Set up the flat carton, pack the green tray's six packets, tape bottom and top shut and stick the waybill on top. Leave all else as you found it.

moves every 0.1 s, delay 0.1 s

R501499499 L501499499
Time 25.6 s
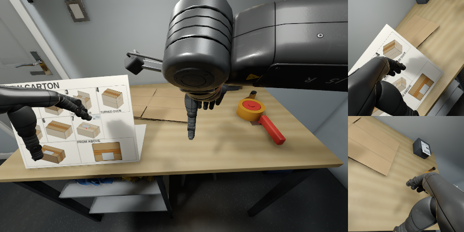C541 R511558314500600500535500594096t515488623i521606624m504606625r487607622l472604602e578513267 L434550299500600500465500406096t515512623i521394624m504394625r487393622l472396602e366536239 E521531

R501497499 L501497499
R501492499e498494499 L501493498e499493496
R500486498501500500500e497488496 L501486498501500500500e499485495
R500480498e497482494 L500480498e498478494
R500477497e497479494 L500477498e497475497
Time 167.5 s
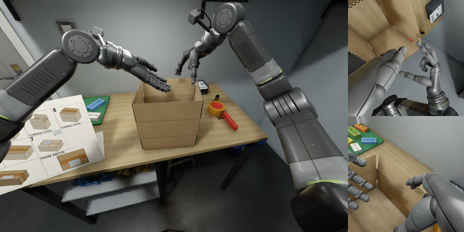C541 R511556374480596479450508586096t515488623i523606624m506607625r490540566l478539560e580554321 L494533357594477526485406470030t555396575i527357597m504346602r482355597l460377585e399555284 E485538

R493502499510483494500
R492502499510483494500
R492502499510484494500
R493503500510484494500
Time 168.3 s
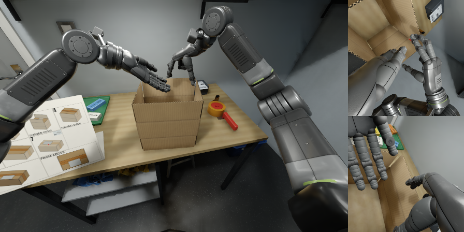C541 R507559375501600500418501558096t515488623i523606624m506607625r490540566l478539560e576554323 L494533357594477526485406470030t555396575i527357597m504346602r482355597l460377585e399555284 E485538

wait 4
R500499498
hold
hold
R500498498
hold
hold
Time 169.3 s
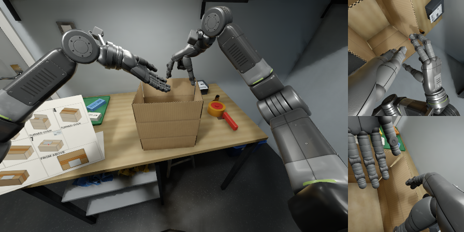C541 R507559375501600500418500557096t515488623i523606624m506607625r490540566l478539560e576554323 L494533357594477526485406470030t555396575i527357597m504346602r482355597l460377585e399555284 E485538

R499499497500501500500 L498499498500501500500
R498502497500502500500 L497502497500502500500
R498516499 L497515495
R499530503 L499530492e491516493
R499533509 L501534488
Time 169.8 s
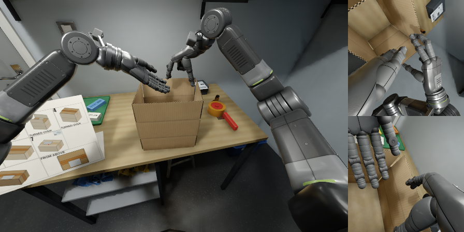C541 R506563375500600500419500559096t515488623i523606624m506607625r490540566l478539560e577558322 L494537356594477524485406471030t555396575i527357597m504346602r482355597l460377585e397558282 E485538

R498525514 L502526484
R497514520 L502515477
R497506521 L502509474
R498501516 L502506481l497494494
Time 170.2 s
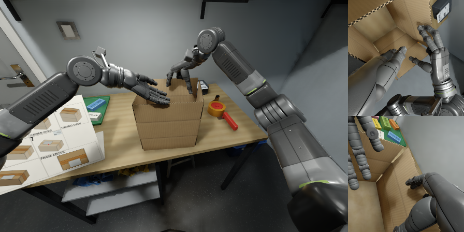C541 R506572382501600500419501559096t515488623i523606624m507606626r490540566l478539560e574560323 L494545349594477524485406470030t555396575i527357597m504346602r482355597l463383591e393562279 E485538

R500499506 L501502493l497495494
R502494488 L500496511l500499499
R504487474m498504499 L499489524r497499498
R504471470 L498472527r497498498
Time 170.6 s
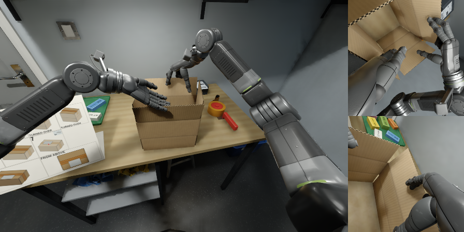C541 R506571382501600500419501558096t515488623i523606624m507605626r490540566l478539560e576560322 L494546350594477524485406470030t555396575i527357597m504346602r484356598l460376584e395561280 E485538

R503459475500499500500e506480499 L495459521r498499499
R504466486500493500500m500499500 L477466513r500501500
R507486497500487500500 L458485507r501501501
R509500504500483500500 L444497506
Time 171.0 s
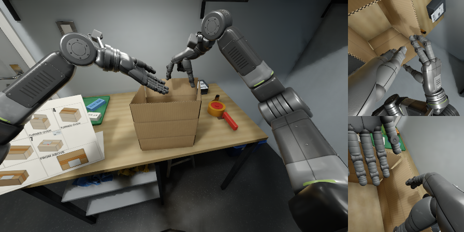C541 R507560374500600501417500556096t515488623i523606624m506607625r490540566l478539560e577555322 L491534357594477524485406471030t555396575i527357597m504346602r481355597l460377585e398556283 E485538

R509502505500482500500 L443500505e481502485
R510502505500482500500 L444500505
R510501504500482500500 L447499504
R510501504500482500500 L454500503
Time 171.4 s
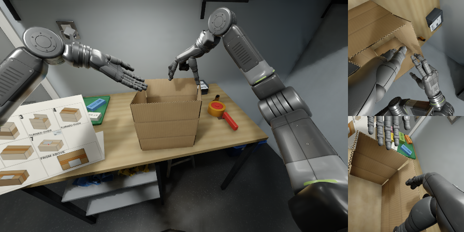C541 R512561377500600500405500532096t515488623i523606624m506606625r490540566l478539560e576555322 L467534360594477524485406471030t555396575i527357597m504346602r482355597l460377585e389558275 E485538

R510501504500483500500 L463499502
R511502504500483500500 L478499501
R510502504500483500500
R511502505500482499500 L500499499
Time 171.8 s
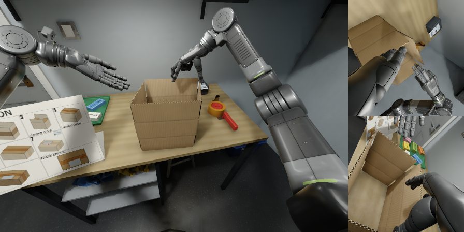C541 R515562379500600500400500509096t515488623i523606624m506606625r490540566l478539560e573553324 L454534361594477524485406471030t555396575i527357597m504346602r482355597l460377585e388558274 E485538

R510501504500483500500
R506500502500489500500
hold
hold
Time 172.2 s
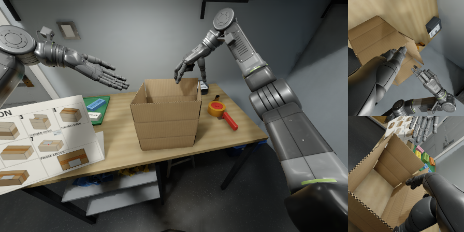C541 R518562380500600500400500490096t515488623i523606624m506606625r490540566l478539560e569550324 L454534361594477524485406471030t555396575i527357597m504346602r482355597l460377585e387558274 E485538

hold
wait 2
R501500499
hold
R501500499
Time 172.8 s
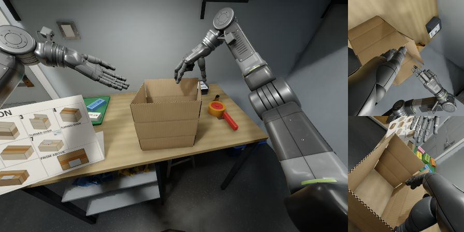C541 R519562380500600500401500490096t515488623i523606624m506606625r490540566l478539560e569550324 L454534361594477524485406471030t555396575i527357597m504346602r482355597l460377585e387558274 E485538

hold
hold
R501508498500502500500 L501513503500502500500
R502518496500504500500 L503526508500505501500
R503525496500506500500 L504535511499506501500
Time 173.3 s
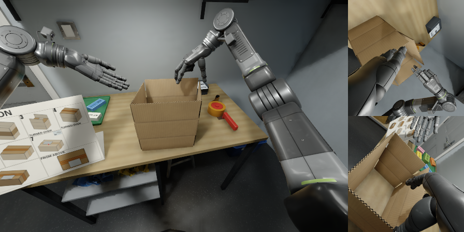C541 R519565380500600500400500491096t515488623i523606624m506606625r490540566l478539560e571553324 L454538362595477523484406471030t555396575i527357597m504346602r482355597l460377585e389560275 E485538

R502524497500506500500 L505531510500506500500
R498516497 L509522506
R492506497 L513509502500502500500
R487500497 L516501499
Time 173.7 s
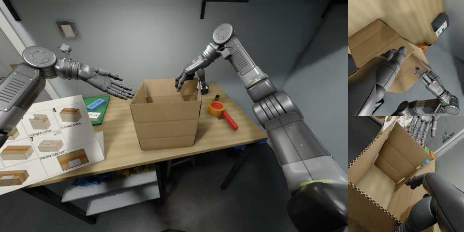C541 R519573379500600500400500498096t515488623i523606624m506606625r490540566l478539560e574559323 L456548365596478516483405472030t555396575i527357597m504346602r482355597l460377585e392564277 E485538

R483499498 L517499498
R481500499 L518500499
R480501498t501501500 L519500499
R481504498501501500500 L518502499e504500503
